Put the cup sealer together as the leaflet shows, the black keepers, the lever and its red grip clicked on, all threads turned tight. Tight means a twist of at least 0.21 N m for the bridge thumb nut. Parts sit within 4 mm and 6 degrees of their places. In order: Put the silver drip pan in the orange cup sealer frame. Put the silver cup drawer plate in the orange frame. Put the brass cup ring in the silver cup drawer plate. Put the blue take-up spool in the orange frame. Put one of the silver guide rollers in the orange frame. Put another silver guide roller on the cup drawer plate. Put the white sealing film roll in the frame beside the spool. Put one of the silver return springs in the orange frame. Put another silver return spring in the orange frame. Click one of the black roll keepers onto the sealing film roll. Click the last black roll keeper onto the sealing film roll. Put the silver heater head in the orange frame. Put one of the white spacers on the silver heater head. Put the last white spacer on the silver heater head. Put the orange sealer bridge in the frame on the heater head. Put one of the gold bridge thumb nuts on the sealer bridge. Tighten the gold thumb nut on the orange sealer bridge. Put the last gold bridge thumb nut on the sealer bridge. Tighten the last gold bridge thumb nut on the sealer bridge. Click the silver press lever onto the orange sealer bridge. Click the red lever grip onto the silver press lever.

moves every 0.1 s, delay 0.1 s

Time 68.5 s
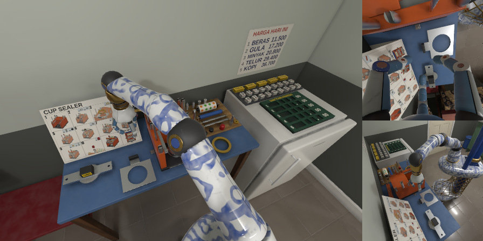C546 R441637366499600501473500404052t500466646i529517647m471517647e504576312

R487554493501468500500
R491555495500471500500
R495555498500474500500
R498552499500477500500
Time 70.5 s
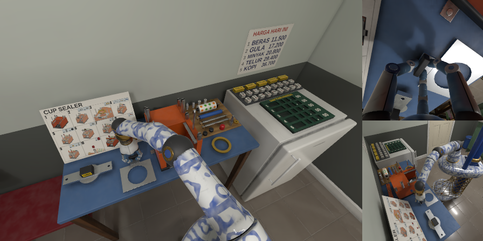C546 R435687364500600500538500408018t500483648i515510647m486509647e498600318

Rt500522486i474483480m526483480
Rt500525484i476482480m524483480
Rt500526484i482483484m519483484
Ri482482484m517483484
Rt500525486m517482485
R500498499i483481484
hold
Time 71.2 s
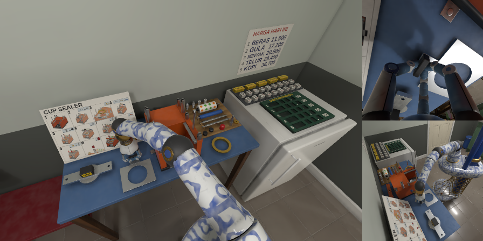C546 R435687364500600500538500408007t500484646i506507643m494507643e498600318

Rt500525485i484481485m516481485
R501498500
hold
Rt500526484i485480485m515481485
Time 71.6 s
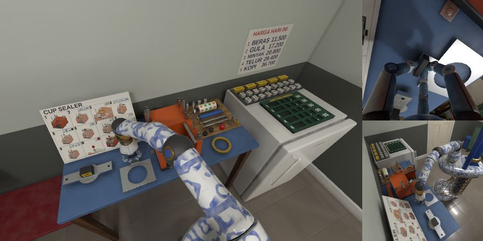C546 R435687364500600500538500408007t500483646i506507643m494507643e498599318

R500492500
R500479500
R500469500i486480486m514481486
R501464499t500525486i478484480m521484481
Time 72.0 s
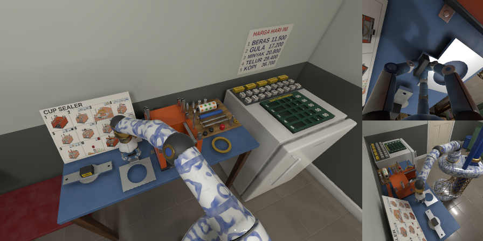C546 R435681364500600500538500408008t500483646i506507644m494507644e499597317

R502459501500507500500
R504453505500518500500
R508449510501526500500
R513450516501531501500
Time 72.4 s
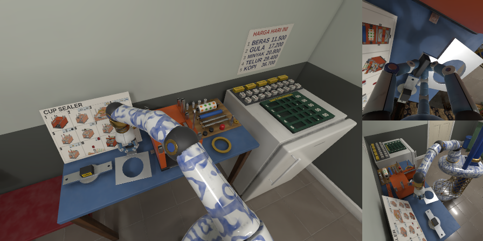C546 R436665365499600501526501403008t500484646i505508644m494508644e501588316

R518452520501535501500
R521455521500537501500
R522459520500537502500
R523461518501536502500
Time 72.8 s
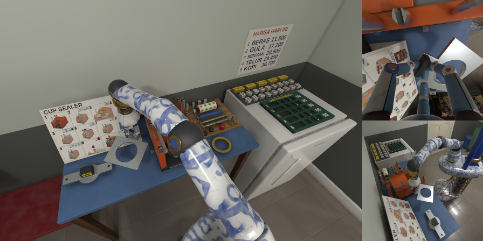C546 R444642374498600504468504405008t500484646i505508644m494508644e503581314

R524463516501537502500
R524463515501537503500
R525465513500536504500
R526465510500537504500
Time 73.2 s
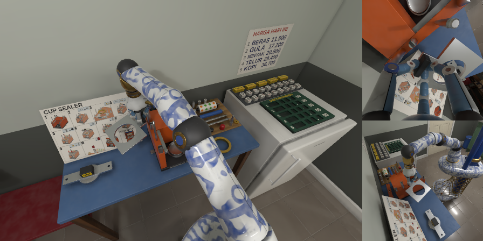C546 R454626381497600508423503437008t500484646i505508644m494508644e507576314

R526465508500537504500
R527464506500537504500
R528464503500536505500
R529464499500536505500
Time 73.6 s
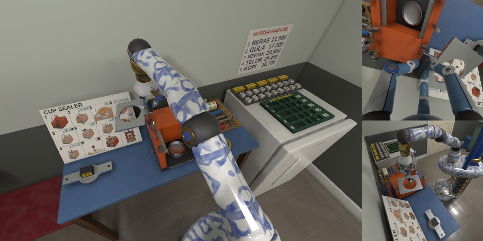C546 R466611385496599511401497488008t500484646i505508644m494508644e512571313

R530465496500537505500
R531465492500537506500
R533466486500536507500
R535468480500536507500
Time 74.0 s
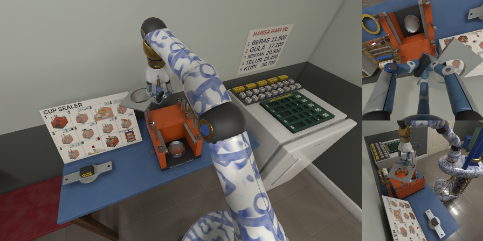C546 R479596382495599514410489542008t500484646i505508644m494508644e521559308

R535474473500535506500
R534484465500533506500
R530499461500529506500
R524516462499524505500
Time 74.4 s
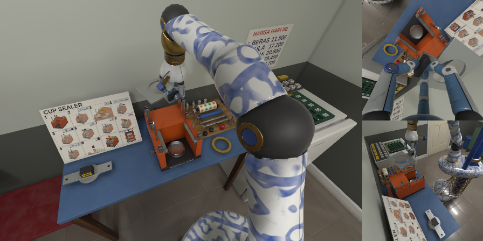C546 R494588370493598518444482581008t500484646i505508644m494508644e533542290

R518532469499517503500
R512543476
R507549483
R504551489
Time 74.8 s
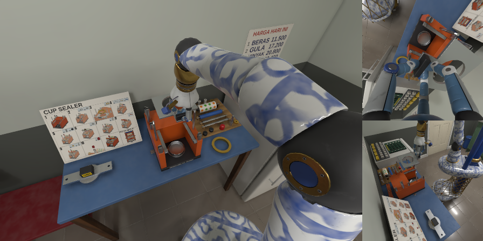C546 R500604358493598518462481590008t500484646i505508644m494508644e538534274

R502551493
R501549496
R500543498
R500533499
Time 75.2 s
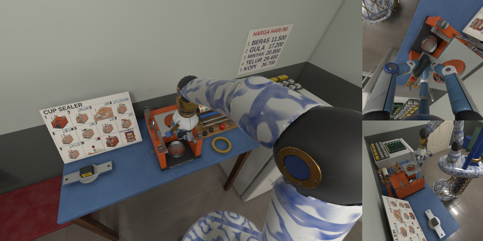C546 R501627355493598517461481590008t500484645i505508644m494508644e538535275

R500520499
R500507500
hold
hold
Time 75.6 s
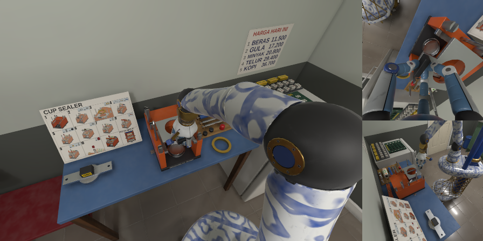C546 R501634355493598517461481590008t500484645i505508644m494508644e537536279

R500498500501500501500
hold
hold
hold
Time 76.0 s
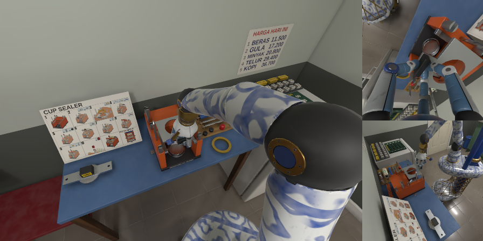C546 R501634355493598518461481590008t500484645i505508644m494508644e537536279

hold
R500500499500500500500
R500503499
R500507499500501500500
R500510499
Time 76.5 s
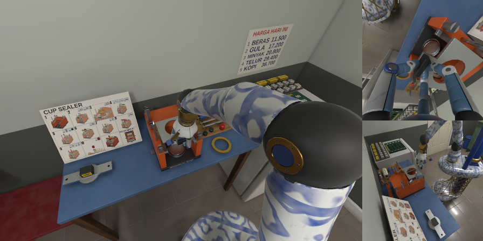C546 R501636355493598517461482590008t500484645i505508644m494508644e537536279

R500511500
R501511500
R501513499
R500515499
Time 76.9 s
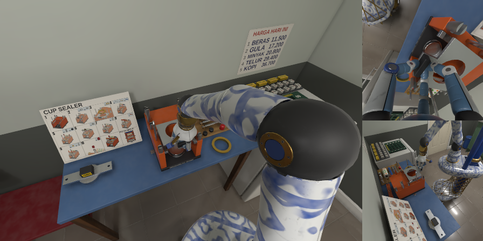C546 R501641355493598517462482591008t500484645i505508644m494508644e537537282

R500516500
R500515500
R501509499
hold
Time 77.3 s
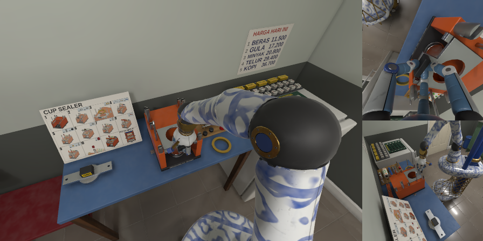C546 R501648355493598517462482591008t500484645i505508644m494508644e536539285

R500499500
hold
hold
hold
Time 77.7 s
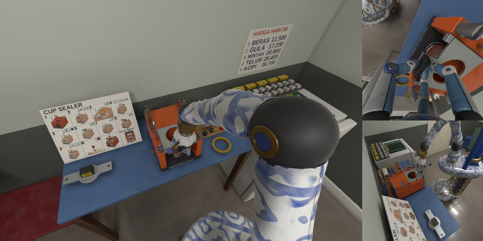C546 R501649355493598517462482591008t500484645i505508644m494508644e536539286

R500500500500500500500t500523487i479484481m521484482
Rt500506497i494492494m506493494
R500499500t500472504i528512506m472512506
R500496499t500456504i547524505m453524505
R501485497t500455501i554527501m446527501
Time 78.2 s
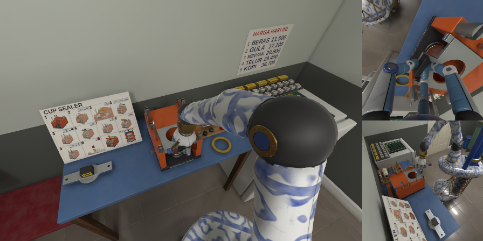C546 R501649355494598516462482591016t500479647i509509645m491509645e535539286

R503474497t500469497i535518497m465518497
R508473502m484508496
R515478510
R526484521499500500500
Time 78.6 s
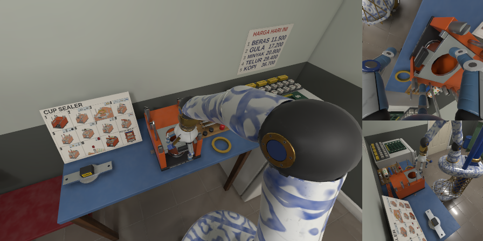C546 R502641355493598517462482591120t500433648i559534648m441534647e537537281

R537488529
R543495532498500499500
R545501531497500498500
R545508529496500498500
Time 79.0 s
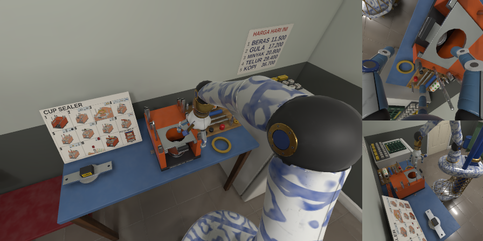C546 R517635366494599515462484591126t500429647i562536647m438536646e542539286

R545513527496500498500
R545518525497500498500
R543523523497500498500
R539529520496500498500
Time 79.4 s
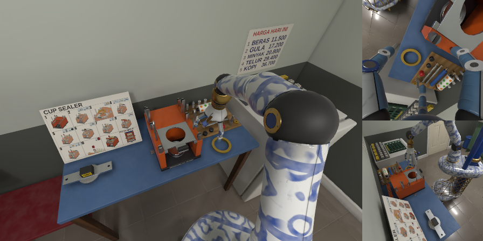C546 R537640378496600508461491592126t500429647i562536647m438536646e548546298

R536535517497500498500
R531541514497500498500
R525545510497500498500
R516549506
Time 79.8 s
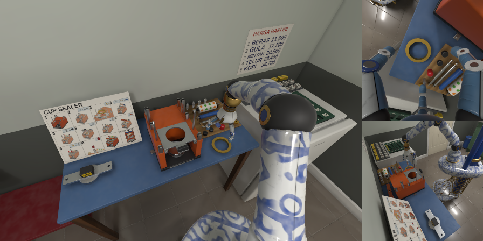C546 R553655386499600502461498592126t500429647i562536647m438536646e554558311

R509549503500500499500
R503540501
R500529500
R499515499
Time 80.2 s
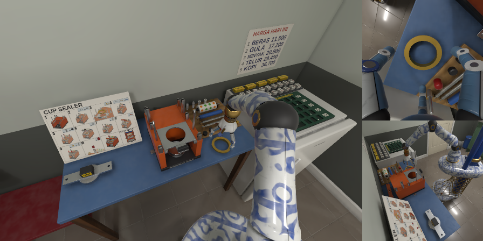C546 R558675388500600499461501592126t500429647i562536647m438536646e556569319

hold
hold
hold
hold
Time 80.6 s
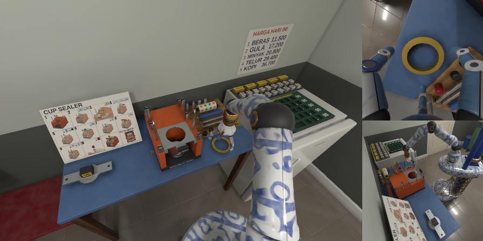C546 R558679387500600500461500592126t500429647i562536647m438536646e556570320

hold
hold
R500500501
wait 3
R500510500t500506500i497498500m505497501
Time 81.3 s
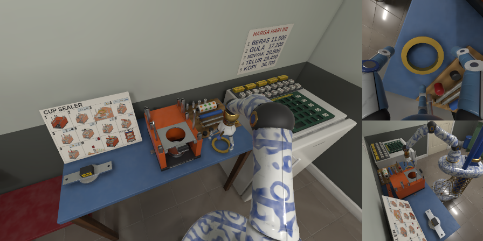C546 R558679388500600500461500592126t500429647i562536647m438536646e556570320

R500520500
R500522500i497498500
R500518500i496498500m504498500
R500510499i496498500m503498500
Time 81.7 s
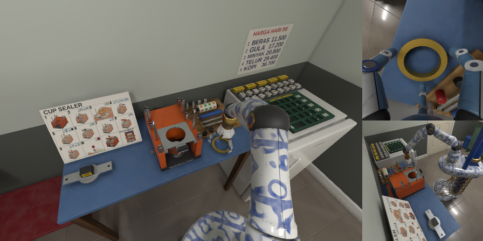C546 R558687388500600500461500592117t500435647i558534647m443533647e556574323

R500502500t500501500i496498500m503498500
Rt500502500i496498500m503498500
Rt500503500i496498500m503498500
Rt500503500i496497500m503498500
Rt500499500i500499500m500500499
Rt500505500i492495500m508496500
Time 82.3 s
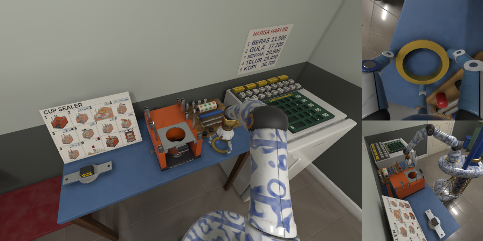C546 R558688388500600500461500592108t500437647i553531647m447530646e556576323

Rt500512500i484490500m516491500
R500497500t500518500i477487499m522487499
R500485500
R500470500
R500456499
R499448499
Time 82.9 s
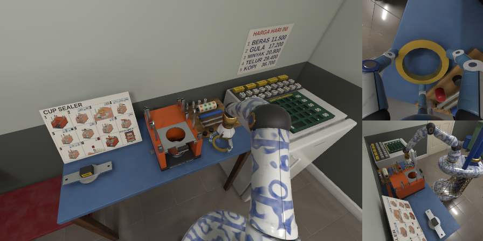C546 R558682388500600500461500592104t500438647i552530647m449529647e556572321

R498445498
R497445496
R495445493
R491446490
